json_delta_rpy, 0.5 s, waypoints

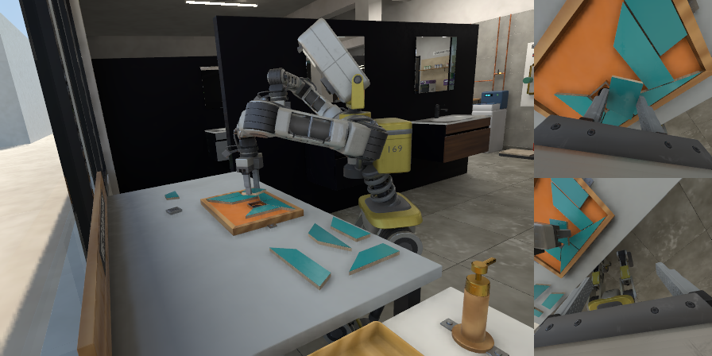R 300 -160 244, 0 0 -100, 0 -100 0, 110. L 408 23 68, -1 0 -100, -38 -93 0, 49. Base. Camera 245 1093 386, 10 -96 -25, -99 -8 -8

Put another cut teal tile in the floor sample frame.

{"right": {"position": {"x": 0.0, "y": 0.1, "z": 0.0}, "rotation": {"roll": 0.1, "pitch": 0.0, "yaw": 0.0}}, "left": {"position": {"x": 32.7, "y": -105.9, "z": -7.6}, "rotation": {"roll": -0.3, "pitch": -0.5, "yaw": 50.0}, "grip": 0.37}, "base": {"forward": -0.1, "left": -0.1, "turn_left": 0.0}}
